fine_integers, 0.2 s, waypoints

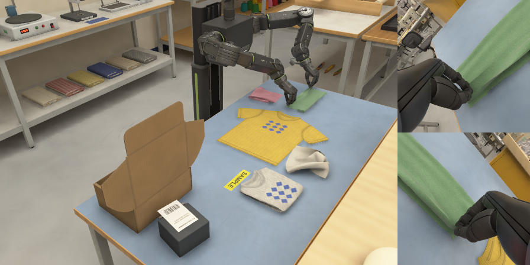R 511 -104 25, 0 0 -100, 99 14 0, 0, tips 12 32 105, 16 42 105, 4 41 105, -10 38 102, -23 40 92. L 512 131 26, 0 0 -100, -100 8 -1, 0, tips 13 -38 102, 19 -43 105, 3 -36 104, -11 -38 102, -23 -40 92. Base. Camera 1201 -1581 882, -56 63 -55, 76 65 -4
51103,-10410,2510,-20608,-23712,6,0,1203,3206,10478,1586,4211,10536,420,4081,10509,-1044,3850,10244,-2295,3993,9173,51223,13052,2604,-21247,23103,-66,0,1317,-3762,10226,1880,-4270,10510,284,-3591,10426,-1095,-3768,10171,-2346,-4023,9198,0,0,0

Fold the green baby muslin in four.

50700,-10479,2544,-20606,-23715,8,0,1481,5301,9631,1589,3048,10031,377,3643,10288,-1043,3871,10242,-2323,4008,9169,50806,12994,2635,-21253,23110,137,0,1405,-4820,9757,1726,-3437,10154,354,-3341,10283,-1093,-3843,10169,-2349,-4055,9197,0,0,0
